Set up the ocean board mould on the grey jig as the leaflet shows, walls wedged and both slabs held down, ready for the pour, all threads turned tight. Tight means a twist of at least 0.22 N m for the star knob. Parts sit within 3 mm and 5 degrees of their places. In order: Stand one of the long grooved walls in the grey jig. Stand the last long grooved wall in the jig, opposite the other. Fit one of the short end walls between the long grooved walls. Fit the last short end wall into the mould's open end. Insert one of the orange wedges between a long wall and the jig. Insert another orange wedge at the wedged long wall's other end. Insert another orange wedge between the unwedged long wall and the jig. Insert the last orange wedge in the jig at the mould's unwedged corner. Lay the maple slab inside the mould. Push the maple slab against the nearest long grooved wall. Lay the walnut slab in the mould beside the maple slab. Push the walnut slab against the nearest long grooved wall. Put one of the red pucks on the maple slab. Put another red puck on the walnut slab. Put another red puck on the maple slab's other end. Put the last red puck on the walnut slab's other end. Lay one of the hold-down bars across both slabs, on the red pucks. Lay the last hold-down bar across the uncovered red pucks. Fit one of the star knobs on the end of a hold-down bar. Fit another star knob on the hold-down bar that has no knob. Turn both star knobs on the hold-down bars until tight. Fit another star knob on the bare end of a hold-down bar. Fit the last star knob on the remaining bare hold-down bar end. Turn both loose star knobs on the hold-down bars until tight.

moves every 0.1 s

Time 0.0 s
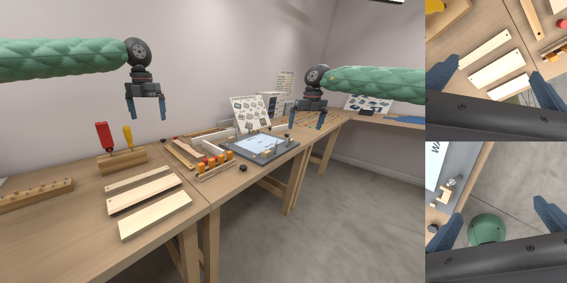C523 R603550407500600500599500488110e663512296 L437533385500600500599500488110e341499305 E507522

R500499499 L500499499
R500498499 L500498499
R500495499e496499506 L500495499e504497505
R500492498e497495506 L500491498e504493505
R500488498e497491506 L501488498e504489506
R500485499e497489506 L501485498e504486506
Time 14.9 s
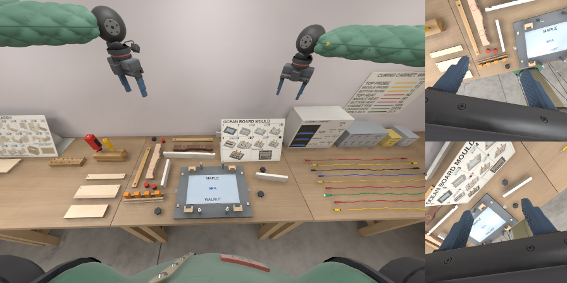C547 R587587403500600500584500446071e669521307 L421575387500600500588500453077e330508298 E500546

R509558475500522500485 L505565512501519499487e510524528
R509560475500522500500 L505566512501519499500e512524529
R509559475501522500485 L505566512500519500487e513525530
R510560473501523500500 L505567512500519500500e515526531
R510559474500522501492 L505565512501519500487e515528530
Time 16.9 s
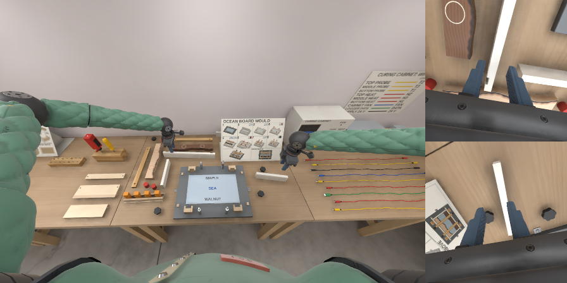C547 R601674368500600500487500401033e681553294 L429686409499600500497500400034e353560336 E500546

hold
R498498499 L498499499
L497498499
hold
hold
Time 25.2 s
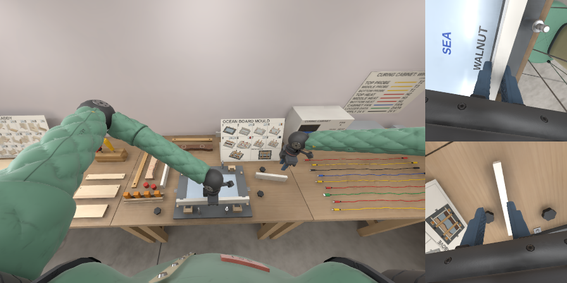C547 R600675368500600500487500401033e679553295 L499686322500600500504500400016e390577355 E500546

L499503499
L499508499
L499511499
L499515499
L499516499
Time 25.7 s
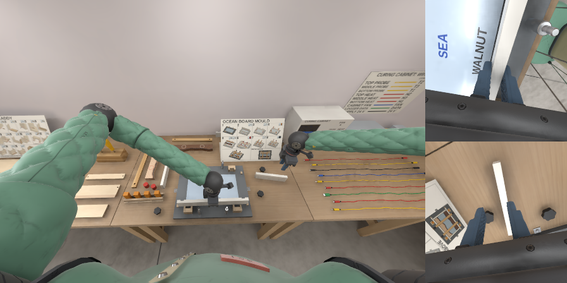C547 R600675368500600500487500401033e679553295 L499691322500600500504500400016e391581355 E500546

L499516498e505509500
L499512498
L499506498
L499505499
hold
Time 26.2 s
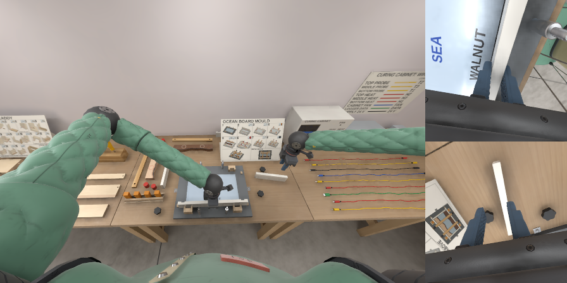C547 R600675368500600500487500401033e680553295 L499696322500600500504500400016e392584355 E500546

hold
hold
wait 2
L500494499
L500482499
L499473498
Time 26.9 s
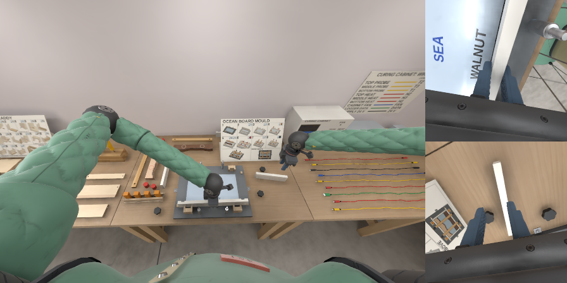C547 R600675368500600500487500401033e679553295 L499693322500600500504500400016e391582355 E500546

L498472498
L499481498e500486503
L499491498
hold
hold
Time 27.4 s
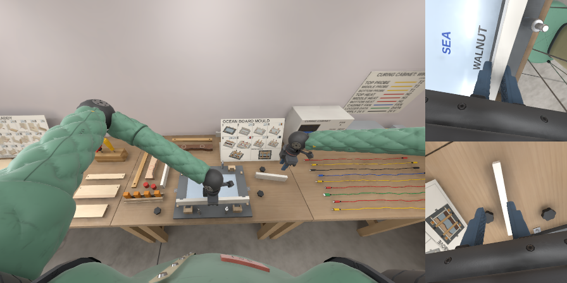C547 R600675368500600500487500401033e679553295 L499685322500600500504500400016e390577356 E500546

hold
hold
L499501499
L499504499
L499508499
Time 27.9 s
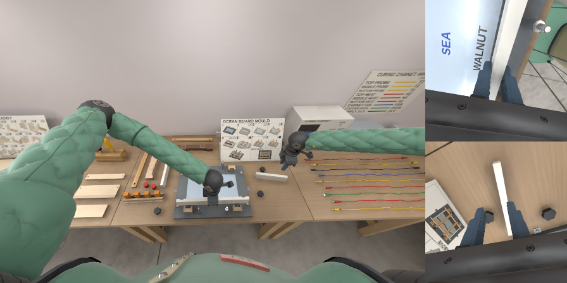C547 R600675368500600500487500401033e679553295 L499687322500600500503500400016e390578355 E500546

L499511499
L499514499
L499516499
L499516499
L499514499
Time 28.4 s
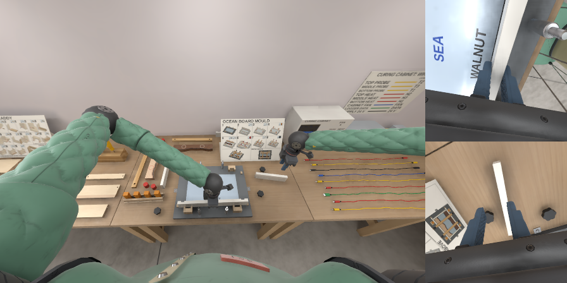C547 R600675368500600500487500401033e679553295 L499695322500600500504500400016e391583354 E500546

L499507498
hold
hold
hold
hold
hold
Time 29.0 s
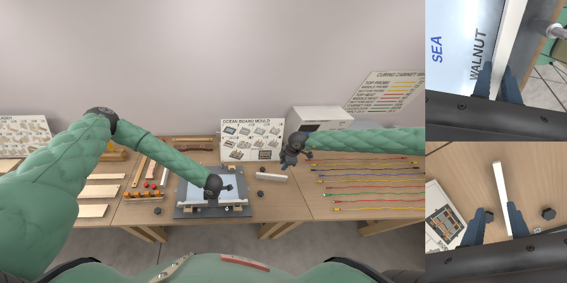C547 R600675368500600500487500401033e680553295 L499695322500600500504500400016e392584355 E500546

L500493498e502494502
L500482498e501487503
L500473499e498480504
L498472498
L498482498
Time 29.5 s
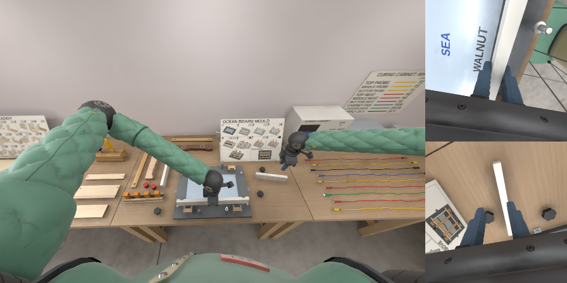C547 R600675368500600500487500401033e679553295 L499687322500600500504500400016e391578355 E500546

L499492498
hold
hold
hold
hold
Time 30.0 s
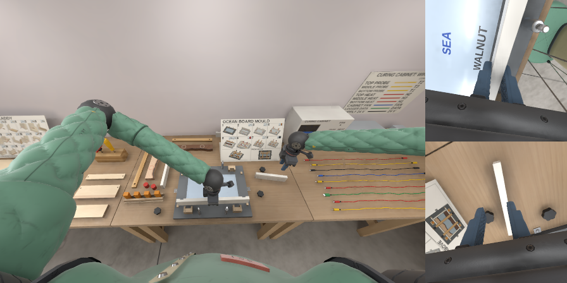C547 R600675368500600500487500401033e679553295 L499686322500600500504500400016e391577355 E500546

L499500499500501500500
L499502499
L499506499
L499510498
L499513497
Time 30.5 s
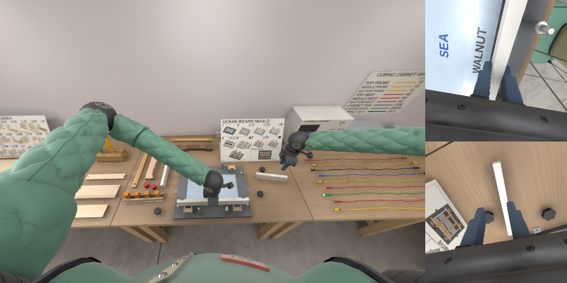C547 R600675368500600500487500401033e679553295 L499690322500600500503500400016e391579355 E500546

L499513497
L498512497500501500500
L498511497
L499509497
L499507497
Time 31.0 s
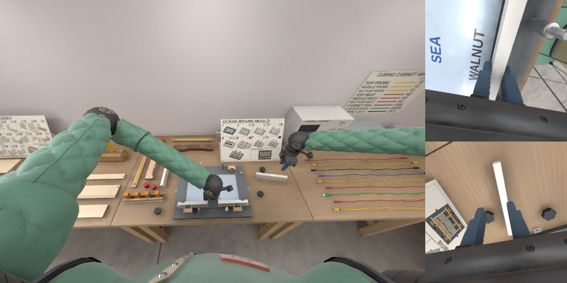C547 R600675368500600500487500401033e679553295 L499696321500600500503500400016e392584354 E500546

hold
L499504497
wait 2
L500501497
L501499496
hold
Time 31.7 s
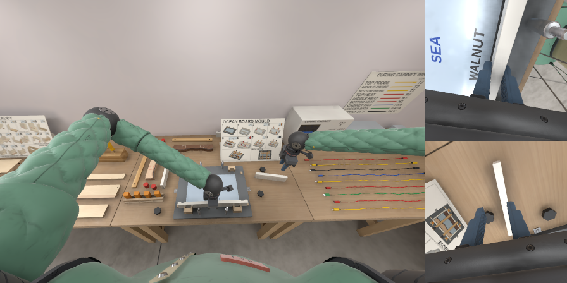C547 R600675368500600500487500401033e680553295 L499696321500600500503500400016e392584354 E500546

L501500496500501500515
hold
hold
hold
hold
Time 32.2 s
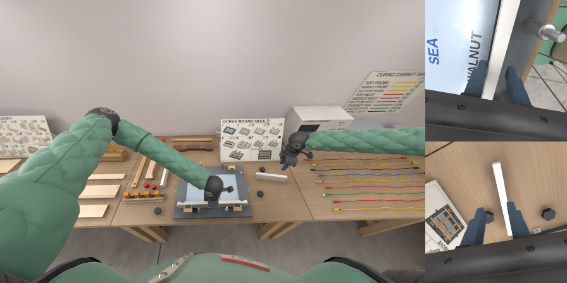C547 R600675368500600500487500401033e679553295 L499696321500600500502500400031e392585354 E500546

hold
hold
hold
L500486499e502489504
L500474499500499500500e499481505
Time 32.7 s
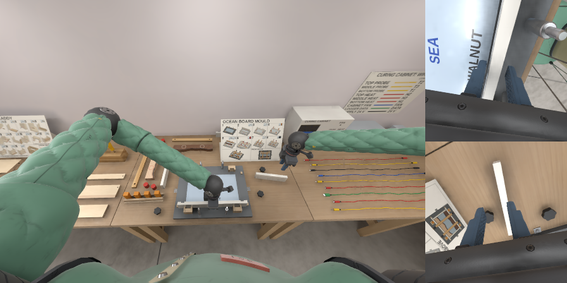C547 R600675368500600500487500401033e680553295 L499694321500600500502500400031e392583355 E500546

L500471503500497499500
L498477510500493498500
L498484523499484497500
L498487536499476496500
L498491544498471495500e475501489
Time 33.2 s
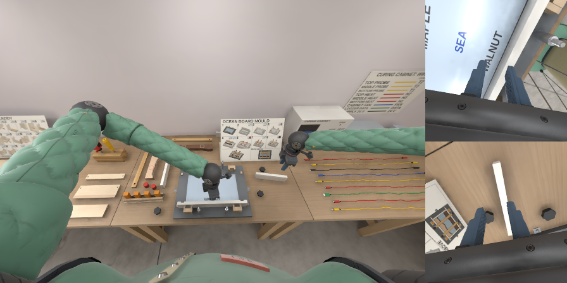C547 R600675368500600500487500401033e679553295 L499683330504600500523499403031e384578353 E500546

L498494548498468494507e476505488
L498496551497466493500e479507488
L498497551496466493514e482509489
L497496553496465493500e486510490
L497497555495464493508e490513491
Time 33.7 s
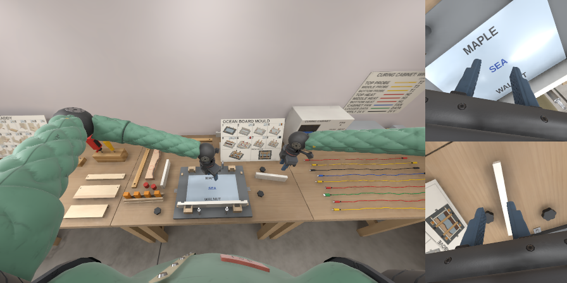C547 R600675368500600500487500401033e680553295 L499681357516599499575488435046e373581346 E500546

L497498554493464493500e492514492
L497498555492464493508e496514494
L497498554492465493500e502514497
L496499553491465493509e504514498
L497499553490464493500e508515500
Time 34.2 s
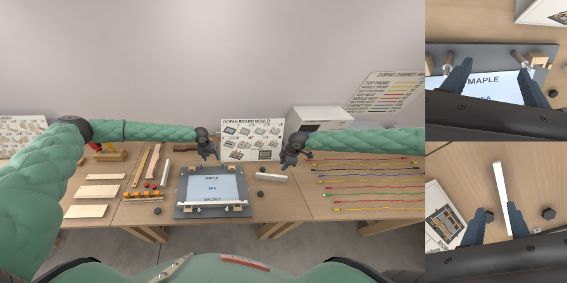C547 R600675368500600500487500401033e680553295 L497681387529596499596471497071e370587343 E500546

L497500551489465493508e511517501
L498499552488465493500e515517503
L499500551487465493503e519516505
L502501550486466493500e524517507
L504502549485467493500e528518508
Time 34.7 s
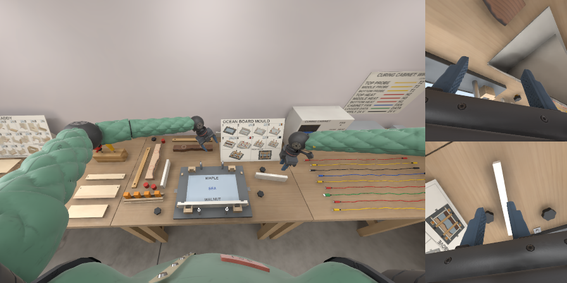C547 R600675368500600500487500401033e680553294 L497682415541591499573468561082e376594343 E500546

L508502548484467493500e533517510
L512501547484467493500e539516512
L517503547483467493500e546517513
L521505544483468493500e552517514
L525504537485471495500
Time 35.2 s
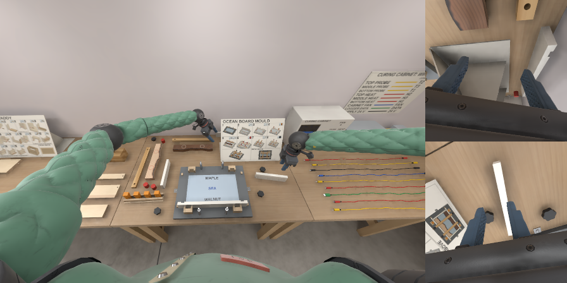C547 R600675367500600500487500401033e680553294 L503684440553585499520488597082e393600349 E500546

L525503530488476496500
L517501516493486497500
L506500503498495499500
hold
L499498498
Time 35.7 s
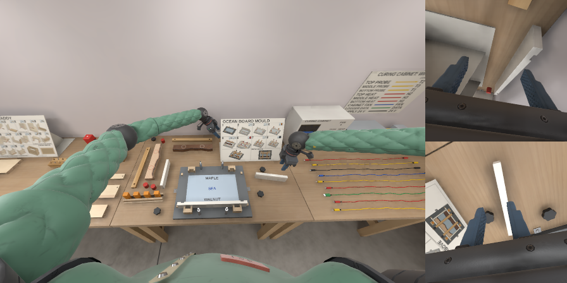C547 R600675367500600500487500401033e679553294 L510685449557582501497500600082e403602351 E500546

L501497499
L513492500502500500500
L527486502504500501500
L537488505504501501500e541497510
L539495508e552500510
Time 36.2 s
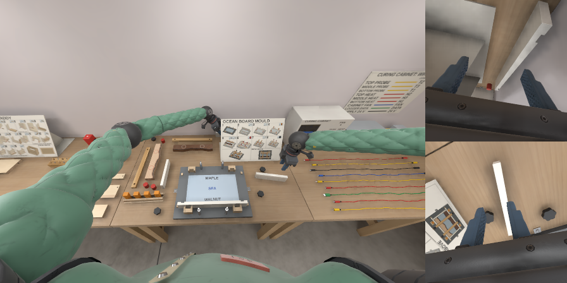C547 R600675367500600500487500401033e680553294 L518682450556583504497497600082e410601354 E500546

L538508509500500500500e562509506
L534518509498499500500e569515502
L527523508497499500500e570516498
L519523506e566515497
L509523502e554514494
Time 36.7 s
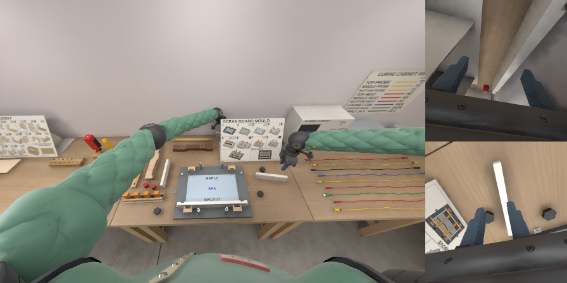C547 R599675367500600500487500401033e679553294 L536691456556583502497500600082e434605355 E500546

L502523499500500499500e547514492
L498522498
L498521497
L499512497
hold
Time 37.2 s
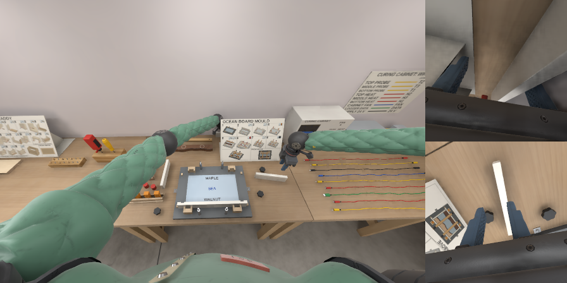C547 R599675367500600500487500401033e679553294 L537703456557582501497500600082e445611352 E500546

hold
L498496498500500501460
L498496498500500501460
L499496498500500500460
L499497497501500500460
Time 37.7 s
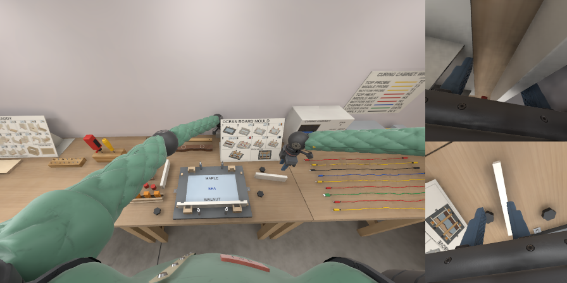C547 R599675367500600500487500401033e679553294 L537704456556583501497500600059e445611352 E500546

L499497497501500500460
L498497498500500500460
hold
L498496497
hold
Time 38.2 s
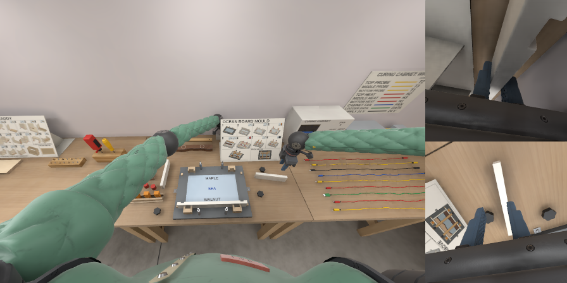C547 R599675367500600500487500401033e679553294 L537704456556583501497500600016e445611352 E500546

hold
hold
L498482496501499500500
L496467493501499499500
L491454493500499497500e474485508
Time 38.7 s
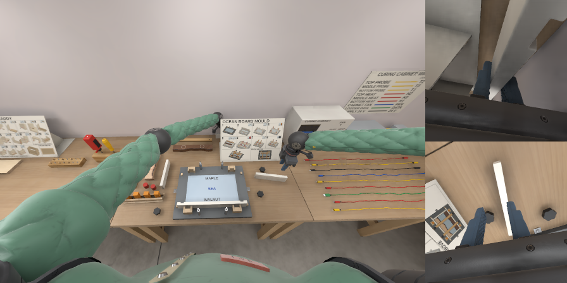C547 R599675367500600500487500401033e679553294 L536696454556583502496499600016e437609353 E500546

L487448492499500496500e473483507
L484443493498500496500e473482505
L483442495498500495500e477483504
L483446497498500495500e482485504
L484451497498501495500e486487503
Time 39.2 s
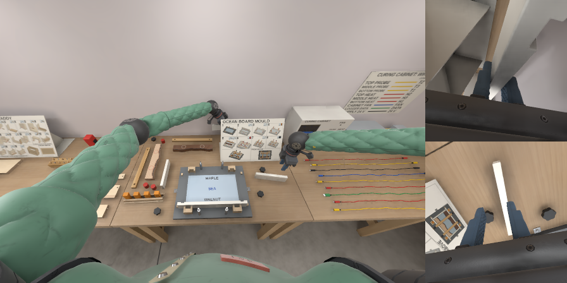C547 R600675367500600500487500401033e679553294 L529670452562579500496503600016e416598356 E500546

L485457496499502496500e489490502
L485458497500502497500e491490502
L486459495500503497500e493490502
L485459494501504497500e493488503
L485459492502506497500
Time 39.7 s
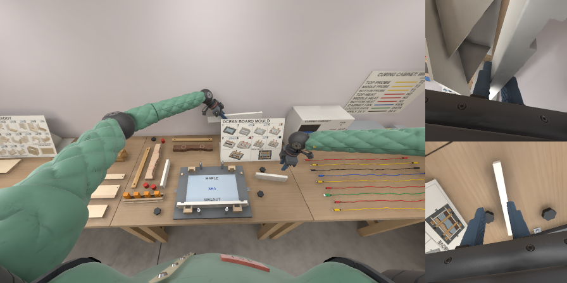C547 R600675367500600500487500401033e679553294 L521650450565576497502502600016e403590355 E500546

L485459490503508498500
L487463485506511499500
L489466481509513500500
L491475477510515501500
L494481475511517502500e496492501
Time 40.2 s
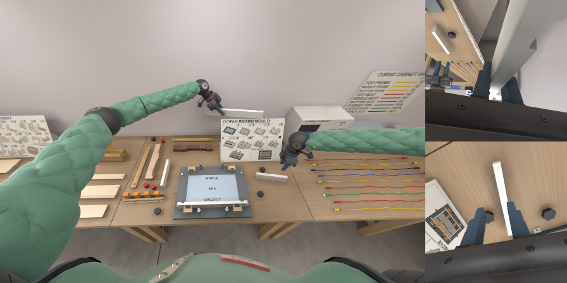C547 R600675367500600500487500401033e680553294 L516634441563578493525488596016e393584354 E500546

L497488474512519504500e500492502
L500492473513519504500e501494502
L501498471513521505500e502497501
L500501470514522505500e503498502
L502504468514524506500e506498503
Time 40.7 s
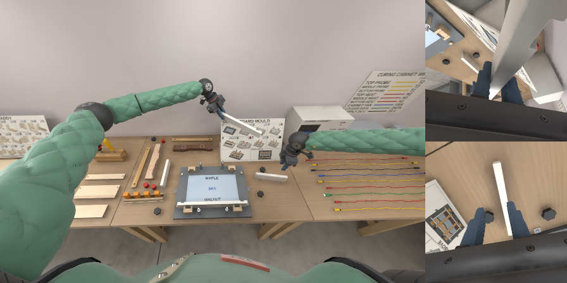C547 R600675367500600500487500401033e680553294 L517633428552585491557472577016e388579353 E500546

L502508466514526507500e508497504
L503512464513529508500e510498504
L502514465512530508500e512499505
L501517465511531509500e515499506
L500519465511532510500e515498506
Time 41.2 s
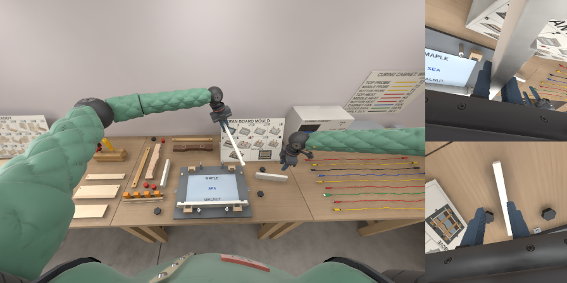C547 R600675367500600500487500401033e680553294 L518641410533594490591471528016e389575355 E500546

L497520466509532511500e518498507
L495523466507533512500e519499507
L494524468505533512500e522498508
L493525469504533513500e524499508
L491526469502533514500e526500508
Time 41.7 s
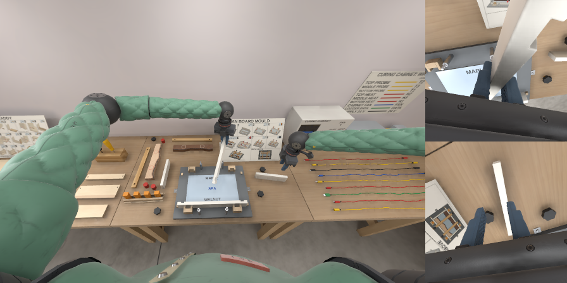C547 R600675367500600500487500401033e679553294 L516655392502600492592495461016e396572358 E500546

L492526469500532515500e531500509
L492527467498532515500e533501509
L493527467496533515500e537502509
L493527470494532515500
L494529470492532516500
